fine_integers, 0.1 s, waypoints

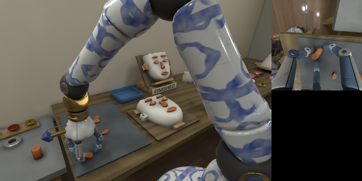R 441 187 14, -1 4 -100, 83 -56 -3, 43, tips 0 -18 147, 27 15 147, -36 21 147. Base. Camera 43 309 431, 68 -60 -42, -66 -75 1
44098,18701,1409,-27375,-14561,-135,4349,0,-1771,14686,2654,1479,14680,-3566,2053,14669,0,0,0

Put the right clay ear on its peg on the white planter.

44022,18632,1066,-27384,-14617,-232,4336,0,-1802,14692,2778,1632,14794,-3545,2037,14700,-3,-9,-1
